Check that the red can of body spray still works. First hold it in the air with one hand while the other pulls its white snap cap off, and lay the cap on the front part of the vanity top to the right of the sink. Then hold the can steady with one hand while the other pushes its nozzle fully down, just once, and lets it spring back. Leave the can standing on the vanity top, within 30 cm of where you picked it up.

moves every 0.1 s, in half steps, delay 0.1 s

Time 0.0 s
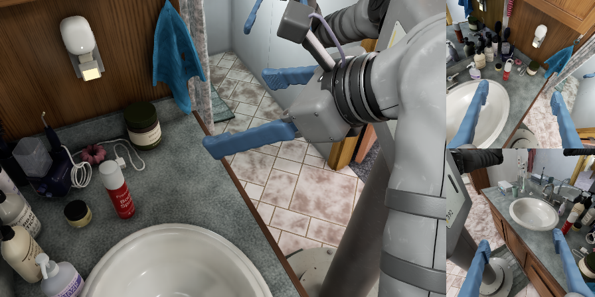C547 R527612430482549415402483511124e569655506 L503584335439560552557487581124e538605244

hold
R493502496503502499500 L493506502
R484504486505506497460 L480516502500500500460
R463508471511512493460 L458536505501500503500
R444512454515518488468 L434556507501500504500
R422516438520524484500e412438504 L416578512502500507500
R407518424525528481500e388426494 L404596516503500509500
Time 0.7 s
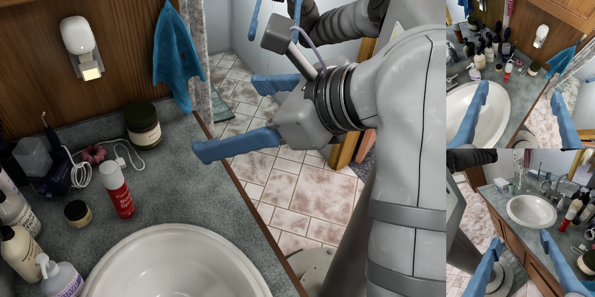C547 R523613427480554418402486515076e565651507 L498588336439559552557487581124e539609244

R398520419528532480500e370416477 L403610520504500512500
R393520416530534479500e364412460 L406618523506502515500
R392522413530536479500 L415626526505502516500
R392522413530536479500 L425634528506502519500
R393522411530536480500 L435638529506500521500e568628531
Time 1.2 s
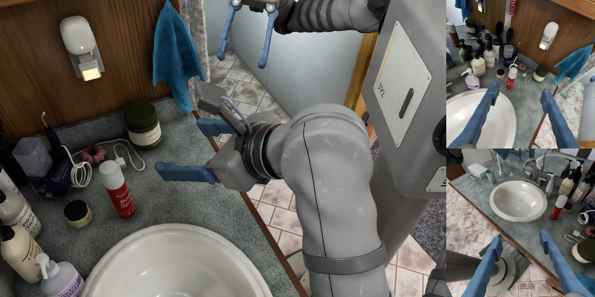C547 R504616412475571434405496532076e541636503 L480608340436554555559489580084e544629246

R392520413530536480500 L442640529508500522500e575630540
R392520413530536480500 L444642530508500522500
R392520413532536479500 L446642530508500522500
R398520415530534480500e417398394 L445644532508502522500
R404518421529532482500e433394399 L445644532507502523500
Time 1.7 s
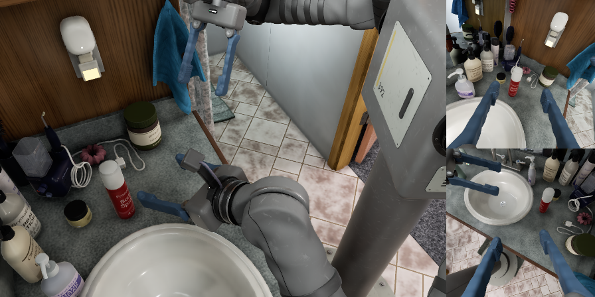C547 R481621394474587458416501554076e515614481 L467637347429541558561494579084e560657256

R419516435523528487500e451408414 L442642533506502521500
R436512451518522489500 L441638537506500521500
R458508467511514493500 L435630543505500516500
L431616548504500514500
L435592548503500509500
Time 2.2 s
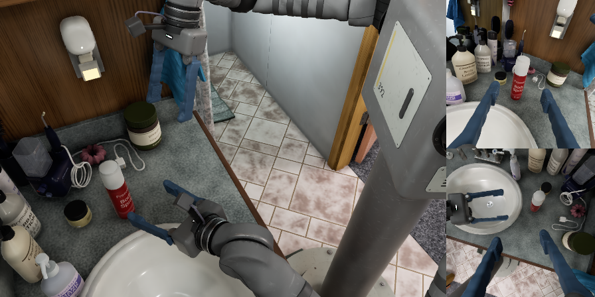C547 R468624383478594474425500566076e508602469 L457661353426530560563498578084e568669266

L446566541
L463540530
hold
L491510508
hold
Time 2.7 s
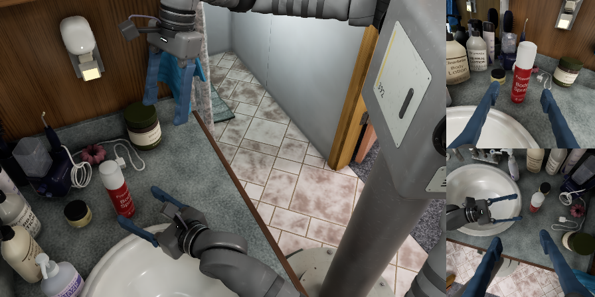C547 R467624382478594475426500567076e507601468 L447675360425526561563500578084e564674276

hold
hold
L497500501
L489502509
L477504520
L456510538
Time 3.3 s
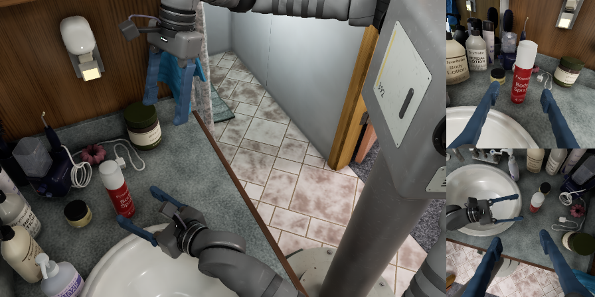C547 R467624382478594475426500567076e507601468 L446675361425526561563500578084e563674277

L438516553500500500482
L429520560
L430522559
L442518548
L456516536
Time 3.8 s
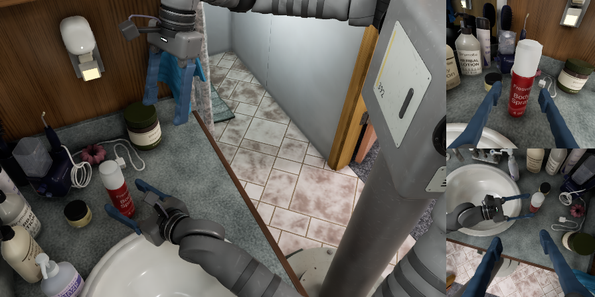C547 R467624382478594475426500567076e507601468 L434678371425526561563500578066e552675289

L472508520
hold
L495502503
L499502502500500500460
L500502500500500500460
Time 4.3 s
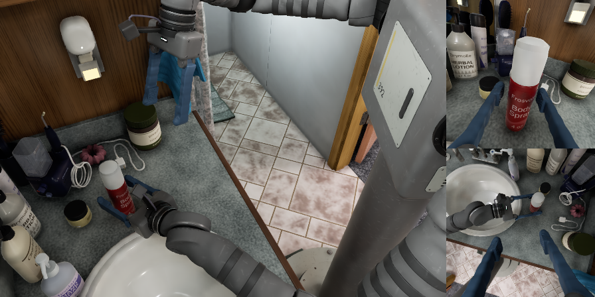C547 R467624382478594475426500567076e507601468 L430680375425526561563500578066e549674292

L500500500500500500460
L500500500500500500460
L500500500500500500460
L500500500500500500490
L500498500500500500490
L504488501500500500490
L508472503
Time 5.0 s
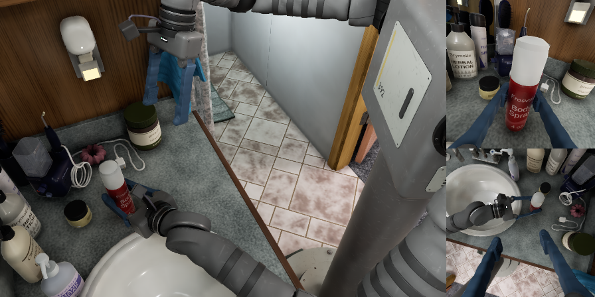C547 R467624382478594475426500567076e507601468 L429680375425526561563500578041e549674292

L521448505500502500500
L539430511500506500500e499492477
L570430519500516500500
L596438528500526500500
L611458533500532500500
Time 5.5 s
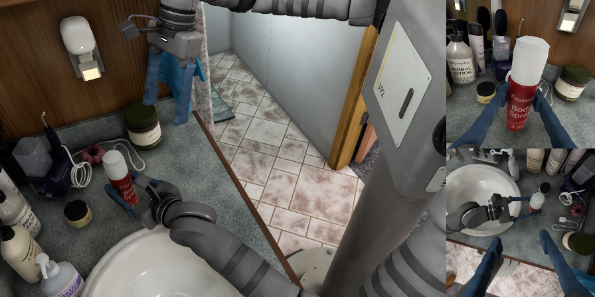C547 R467624382478594475426500567076e507601468 L436670376427526563566500575041e550673287

L611474533500532500500
L592486527500528500500
L570492519502522501500
L540494512
hold
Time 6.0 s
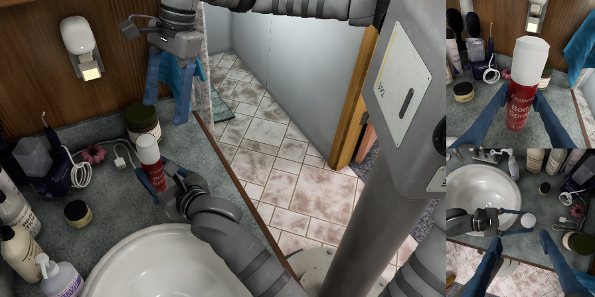C547 R467624382478594475426500567076e507601468 L455665382440526575578500562041e553670277

L508498503
hold
hold
hold
R491506495
R480514491
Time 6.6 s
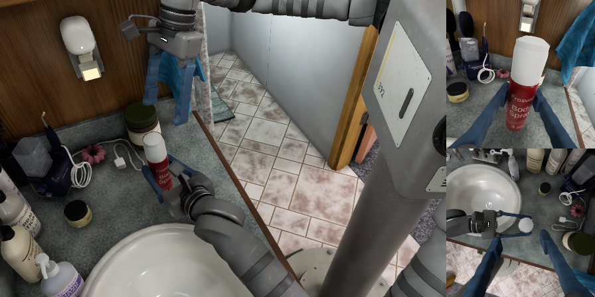C547 R467624382478594475426500567076e507601468 L456665382441525577579500561041e553670277

R463534483e495504484
R451552477e494512479
R455578478
R464596482
R480598491
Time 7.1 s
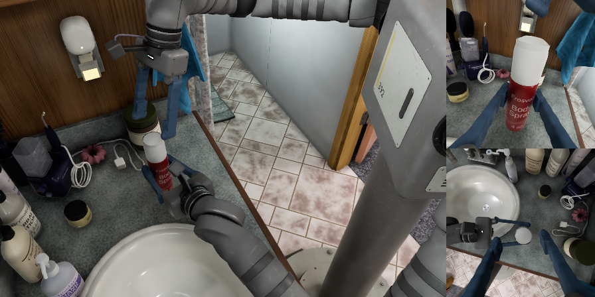C547 R459634379478594475426500567076e506605464 L456665382441525577579500561041e553670277

R491588497499500502486
R496568499
R500552500
R500532500
hold
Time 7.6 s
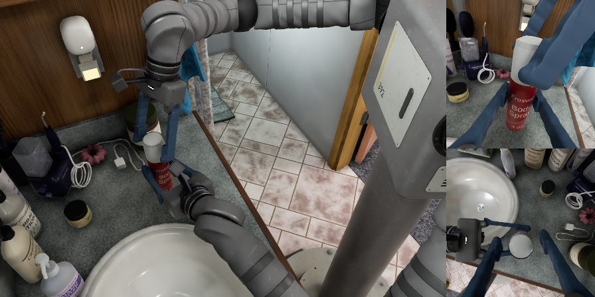C547 R458647378477594475426500567069e508613465 L456665382441525577579500561041e553670277

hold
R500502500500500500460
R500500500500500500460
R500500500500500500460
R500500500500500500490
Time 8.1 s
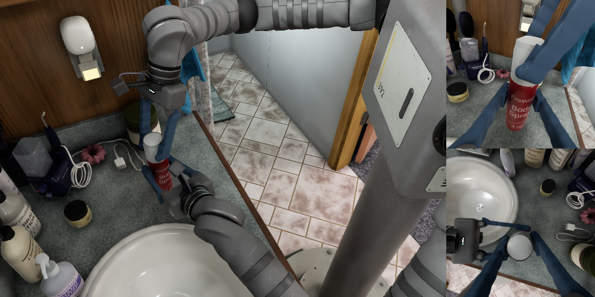C547 R458649378477594475426500567039e508614465 L456665382441525577579500561041e553670277

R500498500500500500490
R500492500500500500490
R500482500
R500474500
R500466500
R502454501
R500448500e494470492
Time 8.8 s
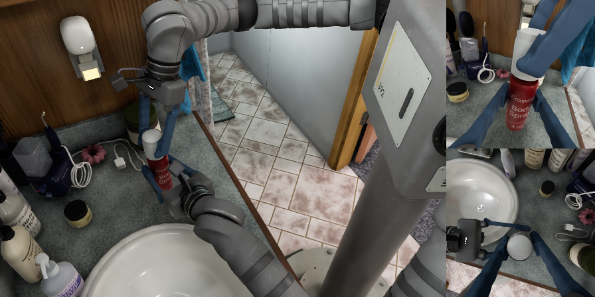C547 R458645378477594475426500567039e507611465 L456665382441525577579500561041e553670277

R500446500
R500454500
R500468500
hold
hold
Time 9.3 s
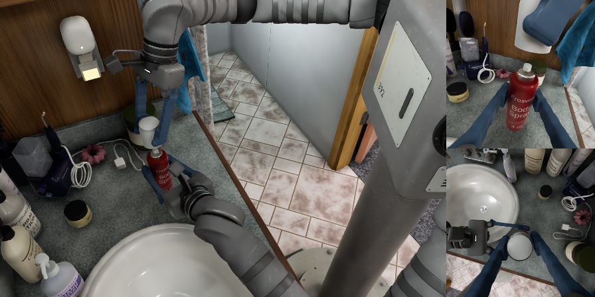C547 R458636378477594475426500567040e506606464 L456665382441525577579500561041e553670277

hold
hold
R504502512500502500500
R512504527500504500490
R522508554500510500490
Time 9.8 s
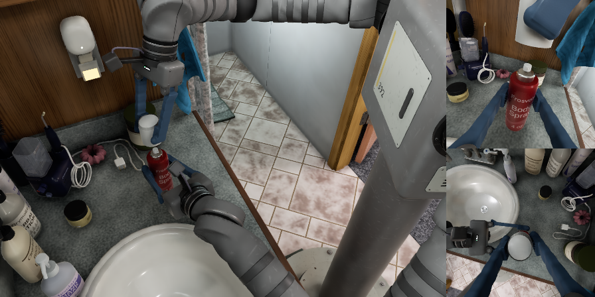C547 R458636379477594475426500567035e507606465 L456665382441525577579500561041e553670277

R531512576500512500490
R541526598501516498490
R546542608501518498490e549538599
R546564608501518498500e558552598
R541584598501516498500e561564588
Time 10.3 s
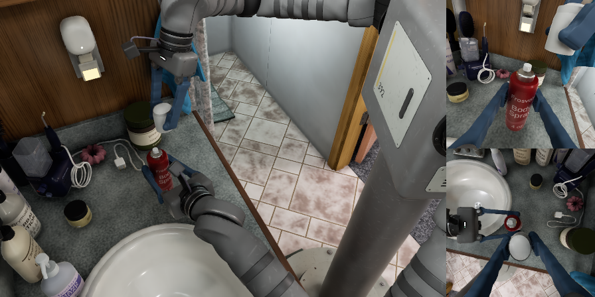C547 R465640395475594477433500574033e514612482 L456665382441525577579500561041e553670277

R533604579501514498500
R525620557
R516632535502506501500
R509638518 L500502500
R504640508e536562512 L500514500
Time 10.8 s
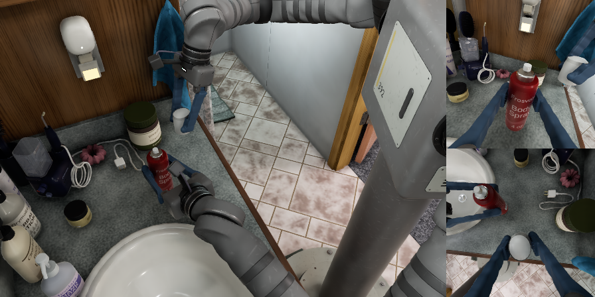C547 R470659407474594479438500579033e524623491 L456665382441525577579500561041e553670277

R503638503e533558507 L500530500
R501630503e530554504 L500548500
R502616501 L500560500
R500592500 L500562500
R501570498 L500554500
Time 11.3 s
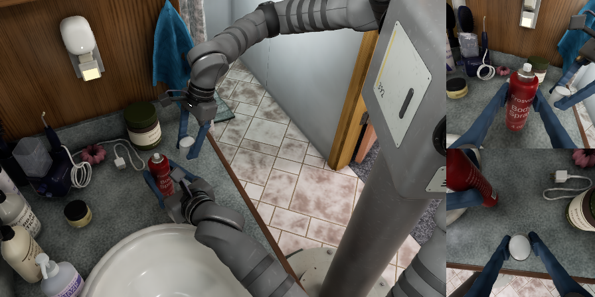C547 R470687408474594480439500579033e531636492 L456672382441525577579500561041e556671277

R500548500 L500544500498500499500
R502536501500500500537 L501534498
R502522501 L502522501
hold
R500506500 L500504500
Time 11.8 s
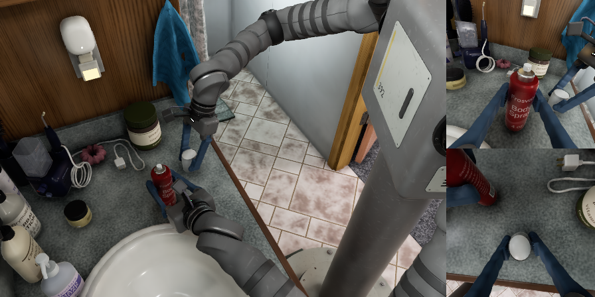C547 R471695408473594480439500579033e532639492 L456679382441526577579500561041e557672277

hold
hold
hold
hold
R500484500
R500466500
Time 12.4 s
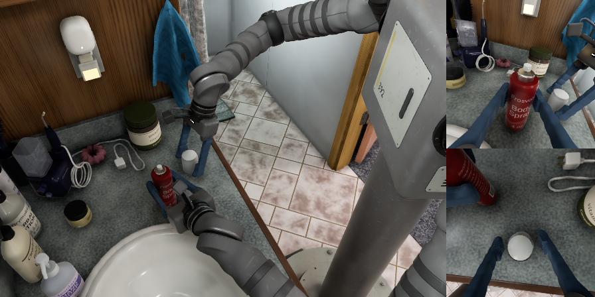C547 R471696408473594480439500579070e533640492 L456680382441526577579500561041e557672277

R498434499
R500408500500500500460
R498380499500500500460
R499366497500500500460
R495356490500498500460
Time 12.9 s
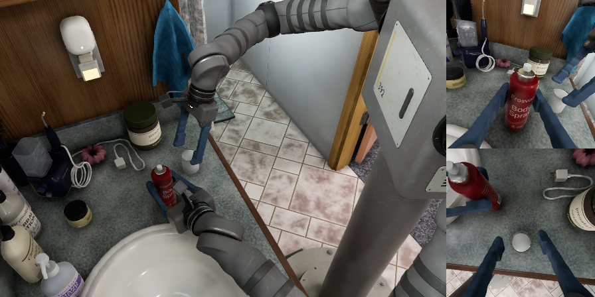C547 R470678408473594480439499579049e528631493 L456680382441526577579500561041e557672277

R491356478501496498460
R481364456501492498470
R472382432498488499500e437436437
R460416404498484499500e434454413
R452452385498482499500e436472396
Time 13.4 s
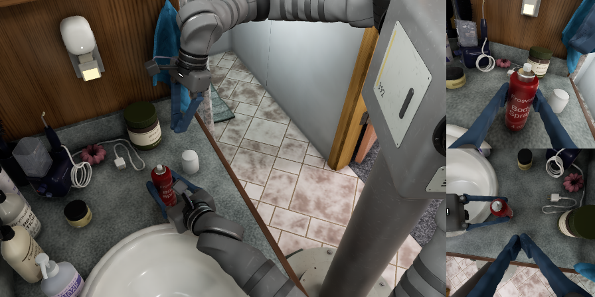C547 R467655401474594478436500577000e520618489 L456680382441526577579500561041e557672277

R449484377499480502500e443486388
R451508382499482502500
R463532409499486502500
R474552440499490502500
R487560470
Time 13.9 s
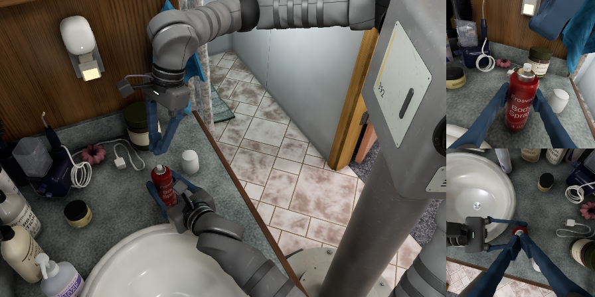C547 R458653380477594475427500568000e509615469 L456680382441526577579500561041e557672277

R494558487
R497550495
R501542498
R500536500
R500538500
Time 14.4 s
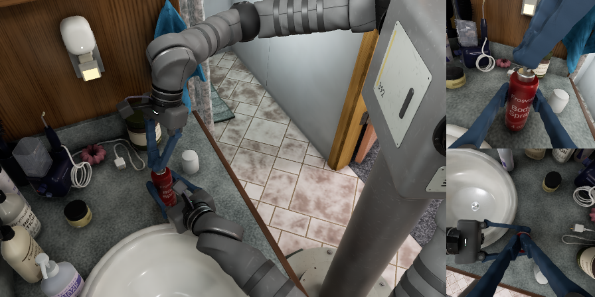C547 R457662378476594475426500567000e510621466 L456680382441526577579500561041e557672277

R500538500
hold
hold
hold
R500522500
R500506500
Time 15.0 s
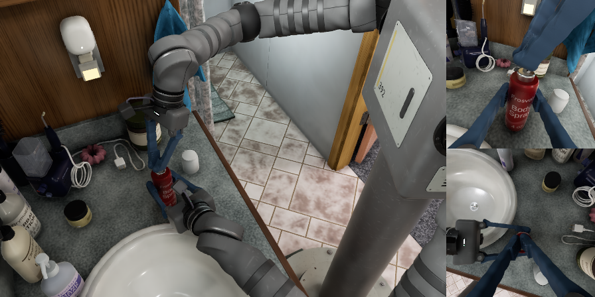C547 R457663378476594475426499567000e510621466 L456680382441526577579500561041e557672277

R502476501
R506442502499500497540
R520412509498500499540e494456511
R542388518498500499540 L501502498500500500540
R568394531500500500540 L500502500500500500540
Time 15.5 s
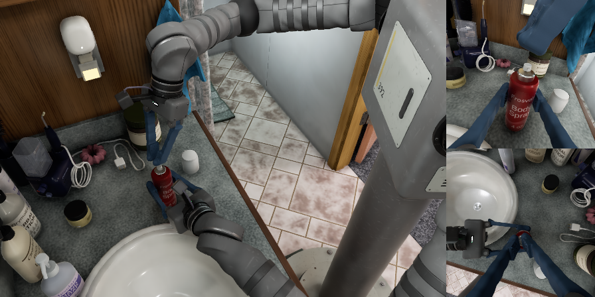C547 R460652378477594474426500567028e509615467 L456680382441526577579500561041e557672277

R586406539500500500540 L500502500500500500540
R593420542500500500536 L500500500500500500540
R592432541
R575448534
R555462525 L501498498
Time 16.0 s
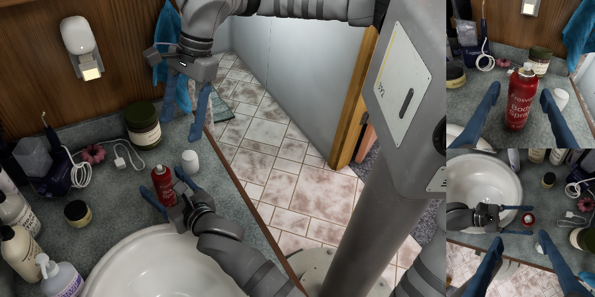C547 R476636386476593474426500567076e512607477 L456680382441526577579500561083e557672277

R533478515 L507498492
L515494482
L529488465
R502500501501500498500 L541478448
L553466431
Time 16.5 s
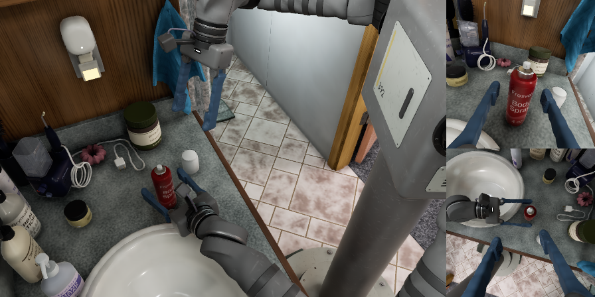C547 R480633388476594474426500567076e512605479 L460679378441526577579500561083e560671273

L560454421
R500500500 L560448423
L555446432
L541454448
L530466466
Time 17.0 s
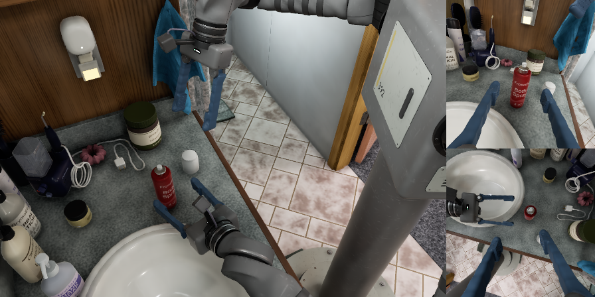C547 R480633388477594474426500567076e512605479 L470669364441526576579500561083e570663258

L517480480
hold
hold
hold
hold
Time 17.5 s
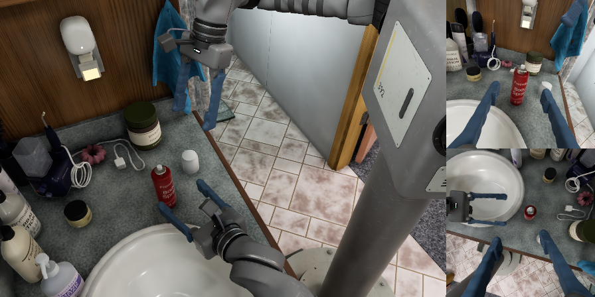C547 R480633388477594474426500567076e512605479 L472667361441526577579500561083e572661255

L500500500
hold
hold
hold
hold
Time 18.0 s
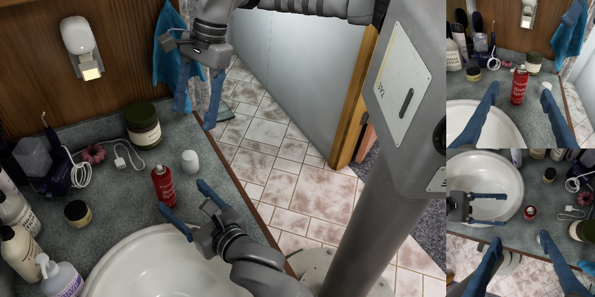C547 R480633388477594474426500567076e512605479 L472667361441526577579500561083e572661255

hold
hold
hold
hold
hold
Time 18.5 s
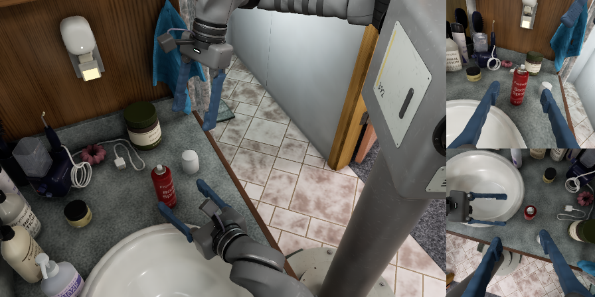C547 R480633388477594474426500567076e512605479 L472667361441526577579500561083e572661255

done
